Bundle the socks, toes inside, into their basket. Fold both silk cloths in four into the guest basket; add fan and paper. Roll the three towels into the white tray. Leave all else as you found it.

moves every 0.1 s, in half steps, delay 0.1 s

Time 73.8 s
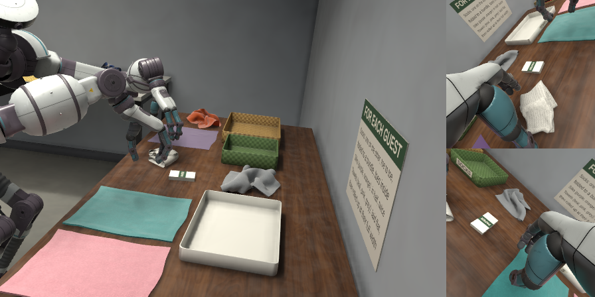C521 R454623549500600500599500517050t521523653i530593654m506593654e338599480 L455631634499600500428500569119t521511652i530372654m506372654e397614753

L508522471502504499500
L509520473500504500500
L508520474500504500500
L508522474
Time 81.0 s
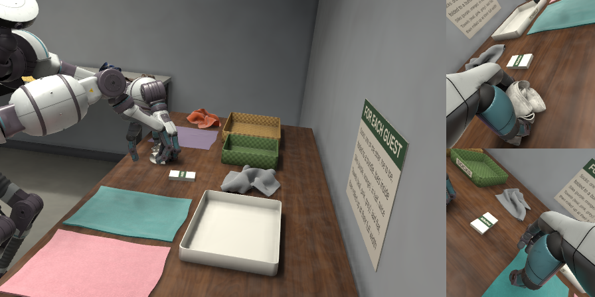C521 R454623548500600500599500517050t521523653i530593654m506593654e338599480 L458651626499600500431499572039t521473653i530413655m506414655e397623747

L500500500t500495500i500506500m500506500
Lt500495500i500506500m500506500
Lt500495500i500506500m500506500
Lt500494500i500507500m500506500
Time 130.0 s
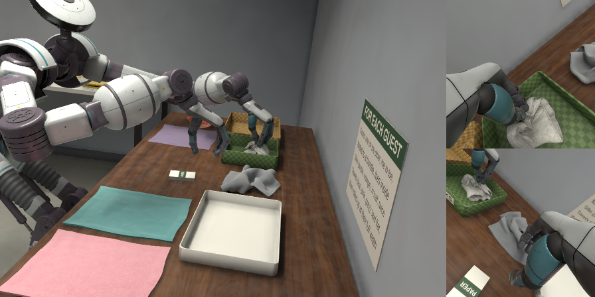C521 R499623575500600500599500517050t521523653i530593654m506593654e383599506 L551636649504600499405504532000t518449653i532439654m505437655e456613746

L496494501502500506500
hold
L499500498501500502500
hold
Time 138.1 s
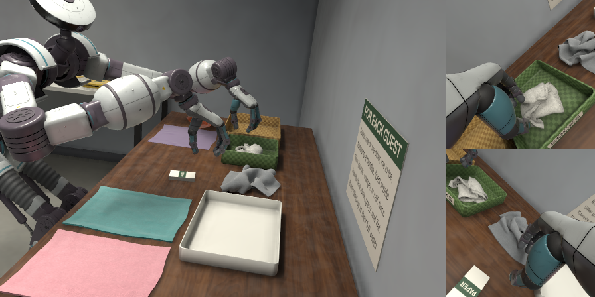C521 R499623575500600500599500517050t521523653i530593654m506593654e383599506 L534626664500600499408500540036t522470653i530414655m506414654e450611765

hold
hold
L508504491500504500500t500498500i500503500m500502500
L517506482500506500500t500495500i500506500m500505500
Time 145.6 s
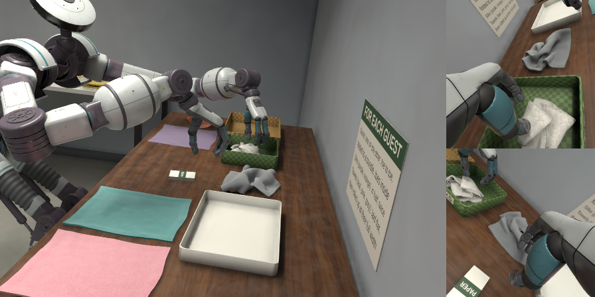C521 R499623575500600500599500517050t521523653i530593654m506593654e383599506 L545634650500600500455500589040t521472653i530412655m506412654e457610746

L505492496500532500500
L506496495498532501500
L509496496498532501500
L508500494500532500500
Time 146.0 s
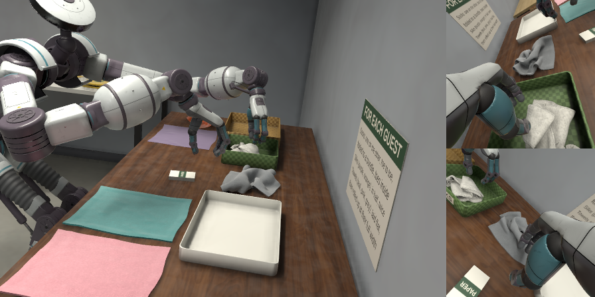C521 R499623575500600500599500517050t521523653i530593654m506593654e383599506 L547633649500600499477501597040t521472653i530412655m506412654e459608739

L506500495502532499500
L505500494500532500500
L509500496501532502500
L508498494501532502500
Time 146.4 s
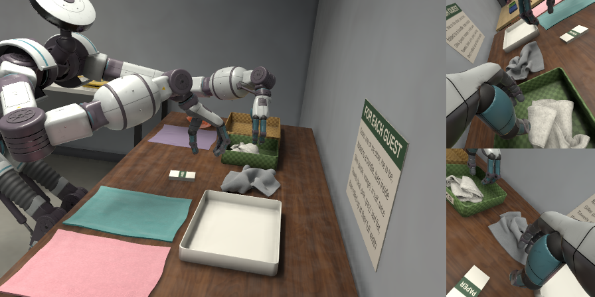C521 R499623575500600500599500517050t521523653i530593654m506593654e383599506 L548633648500600499500501600040t521472653i530412655m506412654e461604730

L508500494502532499500
L508500494502532499500
L509500496502532499500
L508500494503532500500
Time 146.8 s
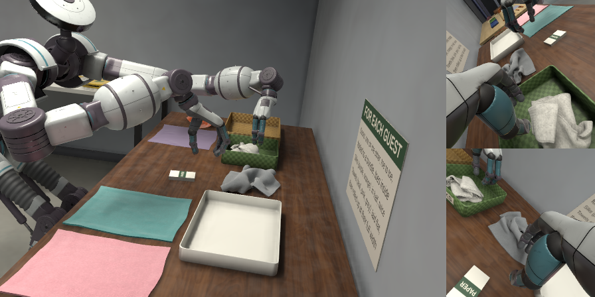C521 R499623575500600500599500517050t521523653i530593654m506593654e383599506 L550633647500600499520501598040t521472653i530412655m506412654e463599721

L506500495503530500500
L504498495502520499500
L500500497502508499500
L501500502
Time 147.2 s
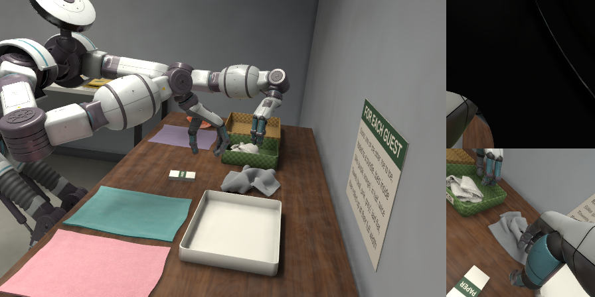C521 R499623575500600500599500517050t521523653i530593654m506593654e383599506 L551633646500600499540500592040t521472653i530412655m506412654e463590707

hold
hold
L500510500500498500500t500497500i500502500m500501500
L500520500498496501500i500501500m501500500
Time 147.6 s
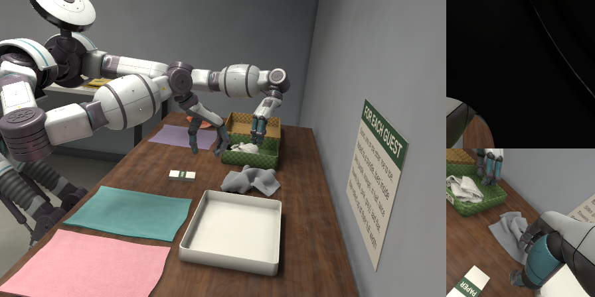C521 R499623575500600500599500517050t521523653i530593654m506593654e383599506 L551633647500600500540500592040t521472653i530412655m506412654e463590706

L501526502498494501500t501491498i500505499m500502499
L503524500498494501500t500498500i500501500m500501500
L501524502500494500500t500498500i500501500
L500524500498492501500t500492499i500505499m500502500
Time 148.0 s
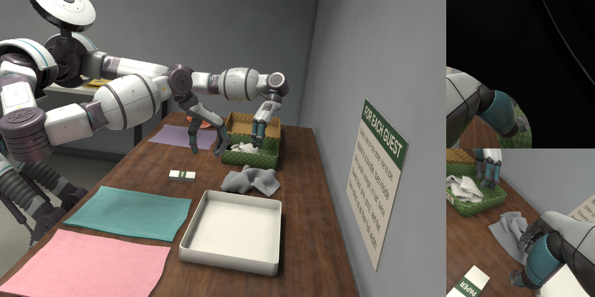C521 R499623575500600500599500517050t521523653i530593654m506593654e383599506 L551638647500600499536501593033t522467653i530415654m506413654e463594709

L501526502t500501500i500501500m500501500
L502524503497494500500t500499500e500516520
L501520502t500506501m500501501
L501516502
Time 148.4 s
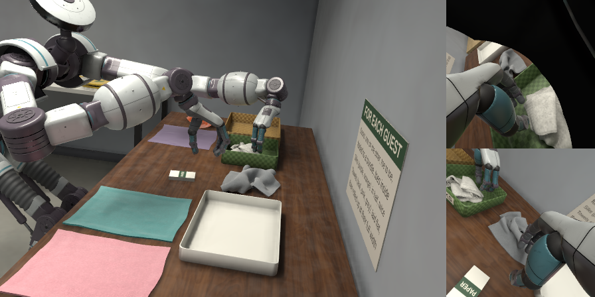C521 R499623575500600500599500517050t521523653i530593654m506593654e383599506 L552643647499600498532502595030t522465653i530416654m506414654e463598712

L499514498500500500500m500501500
L499514498
L500514500
L502512499
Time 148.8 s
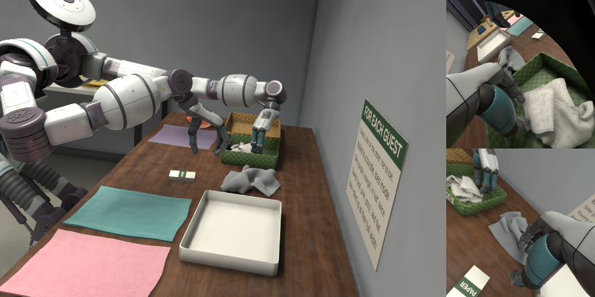C521 R499623575500600500599500517050t521523653i530593654m506593654e383599506 L551646647499600499532502595033t522468653i530416654m506415654e463599712

L500512500
L500512500
hold
hold
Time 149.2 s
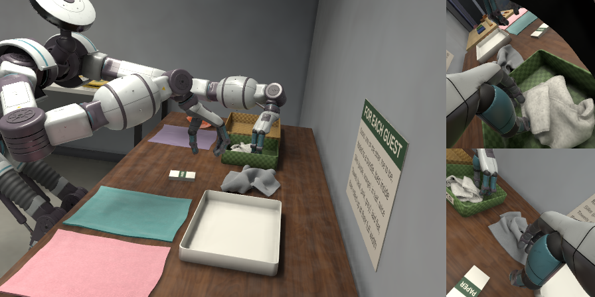C521 R499623575500600500599500517050t521523653i530593654m506593654e383599506 L552648647499600498532502595033t522468653i530416654m506415654e462600712

hold
hold
L500508500
L500514500
hold
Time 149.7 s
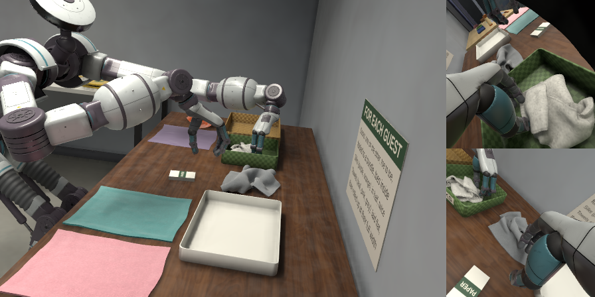C521 R499623575500600500599500517050t521523653i530593654m506593654e383599506 L551649647499600498532502595033t522468653i530416654m506415654e462601711

hold
L500504500
hold
Lt499501500
Lt500498500m500501500
Lt500495500i500504500m500505500
hold
Lt500495500m500505500
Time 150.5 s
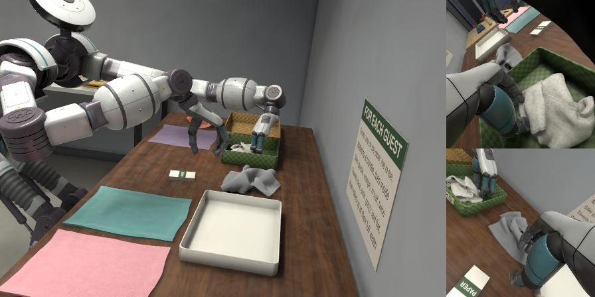C521 R499623575500600500599500517050t521523653i530593654m506593654e383599506 L551650647500600498532502595029t521466653i530417654m506418654e462601711

Lt500496500i500504500m500505500
Lt500496500i500504500m500505500
Lt500496500i500504500m500505500
Lt500495500i500504500m500505500
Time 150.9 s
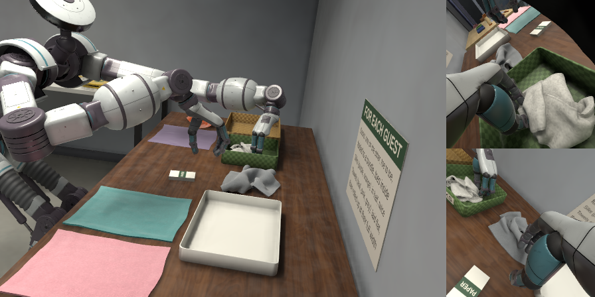C521 R499623575500600500599500517050t521523653i530593654m506593654e383599506 L552650647500600499532502595019t521462653i530422654m506424654e462601711

Lt500495500i500504500m500505500
Lt500495500i500505500m500505500
Lt500495500i500505500m500505500
Lt500495500i500505500m500505500
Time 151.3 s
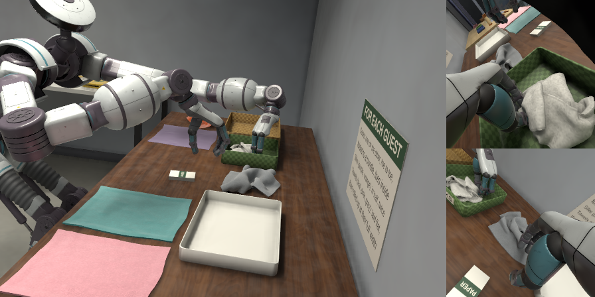C521 R499623575500600500599500517050t521523653i530593654m506593654e383599506 L552650647500600499532502595010t521458653i530426655m506429654e462601711

Lt500495500i500505500m500505500
Lt500494500i500506500m500505500
Lt500494500i500506500m500505500
Lt500493500i500506500m500505500
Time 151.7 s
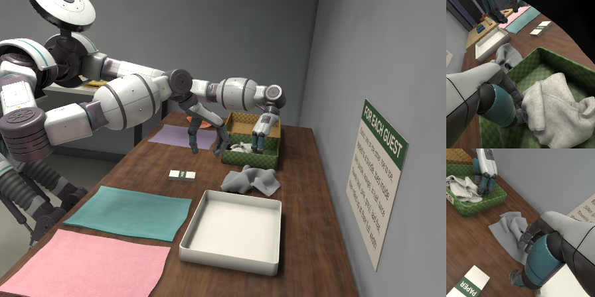C521 R499623575500600500599500517050t521523653i530593654m506593654e383599506 L552649647500600499532502595000t521453654i530432655m506436655e462601711

Lt500496499i500508499
Lt501484495i500511496m500504498
Lt503471489i499519492m501509495
Lt504461484i498525489m501511494
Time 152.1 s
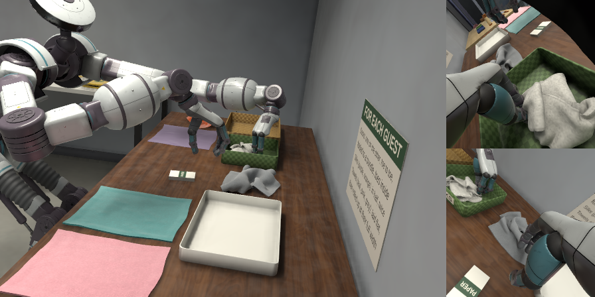C521 R499623575500600500599500517050t521523653i530593654m506593654e383599506 L551649647500600498532502595000t521452655i530433656m506439655e462601711

hold
hold
hold
hold
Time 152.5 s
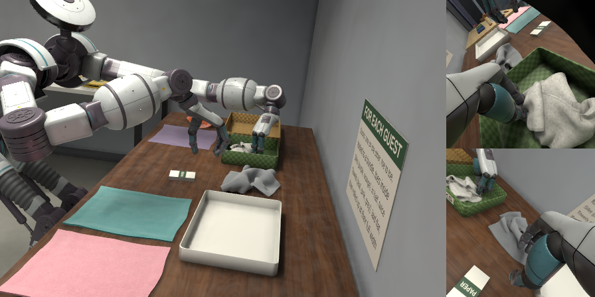C521 R499623575500600500599500517050t521523653i530593654m506593654e383599506 L552650647500600498532502595000t521448654i533433656m506444652e462601711

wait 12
L500498500
L500492500
L498488501
L498486501
L498486501
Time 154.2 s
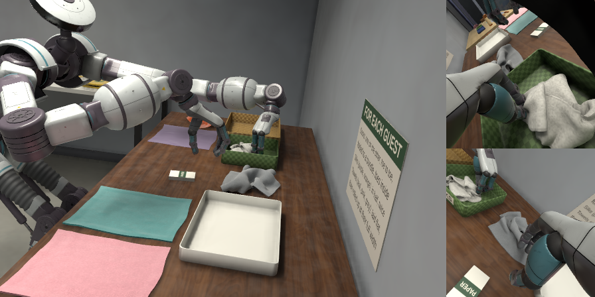C521 R499623575500600500599500517050t521523653i530593654m506593654e383599506 L551648647499600498532502595000t521448654i533433656m506444652e462600712

L500486500
L498486501
L497486502
L495488504
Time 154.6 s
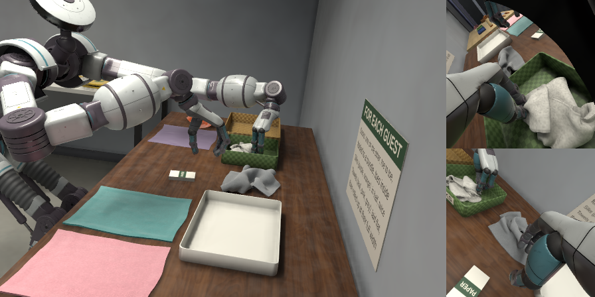C521 R499623575500600500599500517050t521523653i530593654m506593654e383599506 L551645647500600498532502595000t521448654i533433656m506444652e463600713

L498488504
L498488504
L497488502
L494488502
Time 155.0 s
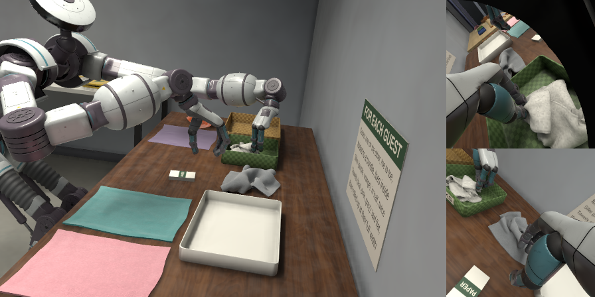C521 R499623575500600500599500517050t521523653i530593654m506593654e383599506 L550642648500600498532502595000t521448654i533433656m506444652e463600715

L496488501
hold
L498498501
hold
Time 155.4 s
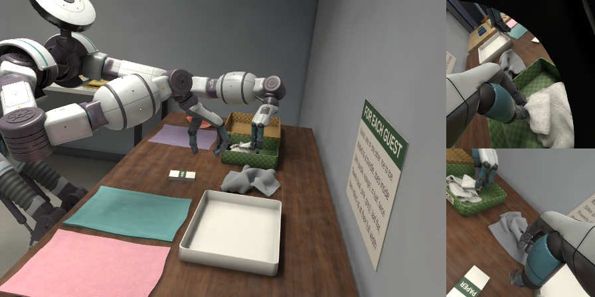C521 R499623575500600500599500517050t521523653i530593654m506593654e383599506 L550641648500600498532502595000t521448654i533433656m506444652e463600716

hold
hold
L498494501
L495488504
L494484505
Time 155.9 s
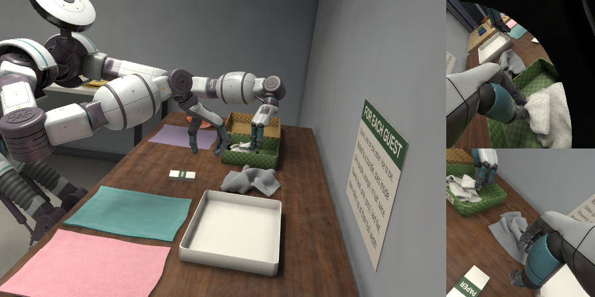C521 R499623575500600500599500517050t521523653i530593654m506593654e383599506 L549640648499600498532502595000t521448654i533433656m506444652e463600717

L494486505
L494486505
L494486505
L495486504
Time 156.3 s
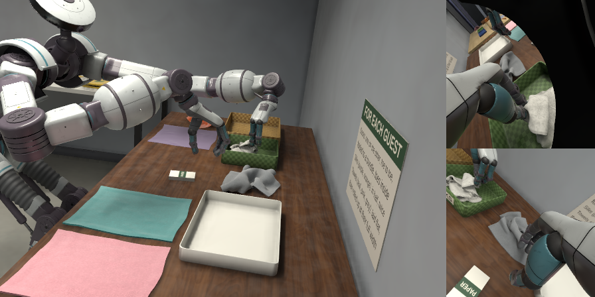C521 R499623575500600500599500517050t521523653i530593654m506593654e383599506 L548637649500600499532502595000t521448654i533433656m506444652e463600720

L494486505
L490486507500504500500
L487488510500506500500e502494516
L486488508501508502500
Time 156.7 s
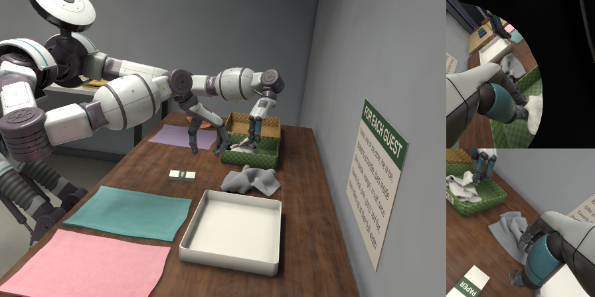C521 R499623575500600500599500517050t521523653i530593654m506593654e383599506 L546634650500600498533501594000t521448654i533433656m506444652e462600723

L487486510503508500500
L488486507502508499500
L486488508502508499500
L484492509
